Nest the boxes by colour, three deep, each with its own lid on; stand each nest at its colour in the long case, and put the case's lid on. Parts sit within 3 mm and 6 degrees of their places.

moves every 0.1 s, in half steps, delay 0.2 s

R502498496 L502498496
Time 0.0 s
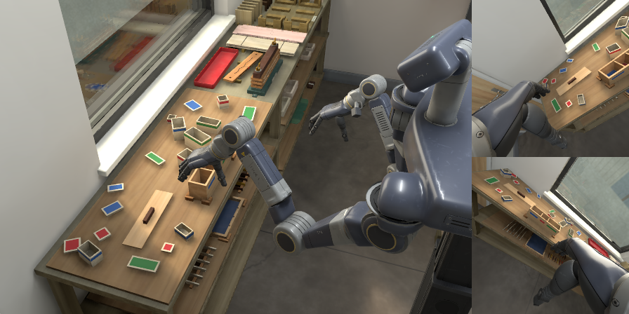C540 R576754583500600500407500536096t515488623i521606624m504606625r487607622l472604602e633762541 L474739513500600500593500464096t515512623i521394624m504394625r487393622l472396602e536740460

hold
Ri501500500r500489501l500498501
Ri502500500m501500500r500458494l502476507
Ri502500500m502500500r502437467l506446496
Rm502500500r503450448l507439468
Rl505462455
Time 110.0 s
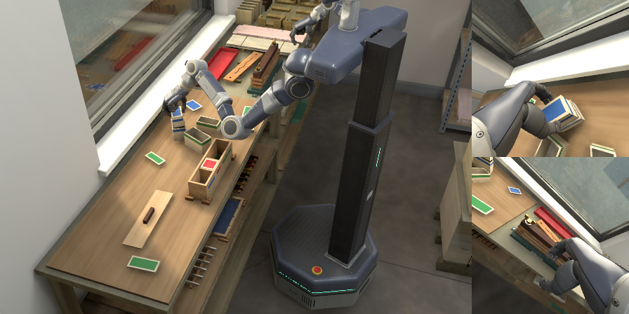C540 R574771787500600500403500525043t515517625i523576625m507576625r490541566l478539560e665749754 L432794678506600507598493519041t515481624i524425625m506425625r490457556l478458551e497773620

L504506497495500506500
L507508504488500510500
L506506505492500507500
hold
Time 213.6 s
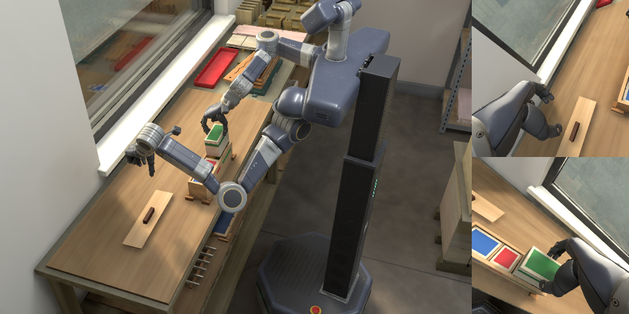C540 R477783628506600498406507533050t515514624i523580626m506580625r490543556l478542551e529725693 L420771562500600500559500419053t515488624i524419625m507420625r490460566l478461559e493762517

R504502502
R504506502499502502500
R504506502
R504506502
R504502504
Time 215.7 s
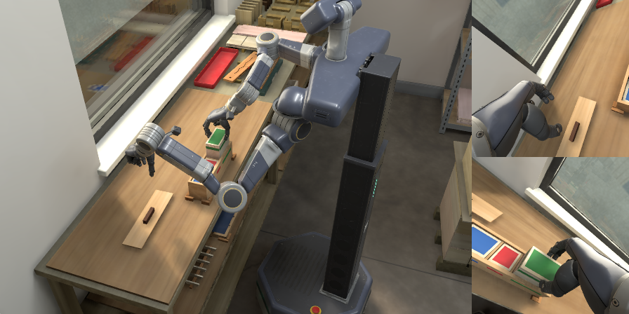C540 R478788628499600499406499534050t514514624i523580626m506580625r490543556l478542551e530727694 L420771562500600500559500419053t515488624i524419625m507420625r490460566l478461559e493762517

R504544502e498516495
R504534502e498512495
R502520501
hold
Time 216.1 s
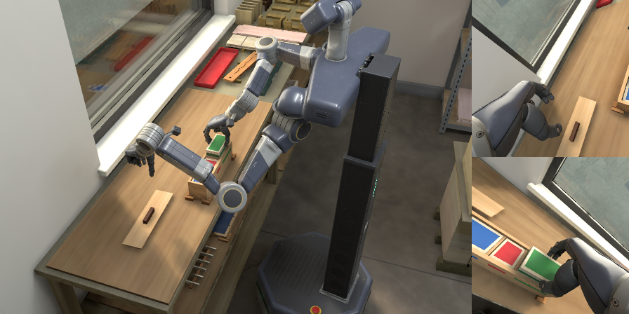C540 R478798628499600499406499534050t514514624i523580626m506580625r490543556l478542551e529732692 L420771562500600500559500419053t515488624i524419625m507420625r490460566l478461559e493762517

hold
hold
Rt501511499i500494499m500495499
Rt500501500i500499500m500499500
R504496502t500499500i500502500m500501500
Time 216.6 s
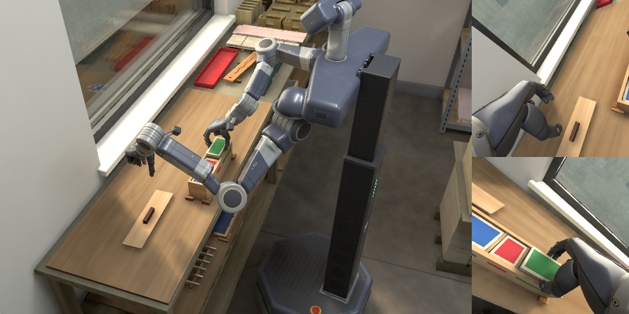C540 R478800628499600499406499534050t514514624i523580626m506580625r490543556l478542551e529733692 L420771562500600500559500419053t515488624i524419625m507420625r490460566l478461559e493762517

Rt500498500i500503500m500503500
Rt500497500i500504500m500504500
Rt500495500i500504500m500504500r500499502l500499501
Rt500496500r500500504l501498505
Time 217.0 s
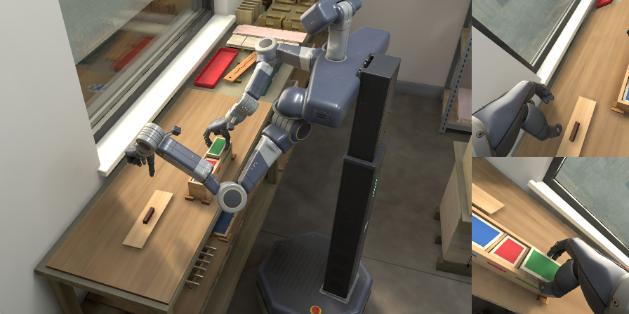C540 R478799628499600499406499534055t514512624i523582626m506582625r490543556l478542551e529733692 L420771562500600500559500419053t515488624i524419625m507420625r490460566l478461559e493762517

R502496501r500499503l500499504 Lt500495500i500504500m500504500
R504476502r500498506l501498504 L502498496500492500500i500505500m500505500
R506452505t501500500l501499504 L500498491500484500500t500495500i500505500m500505500
R511428514500496500500r500500503l501499504e512460521 L497498487500476500500t500496500i500505500m500505500
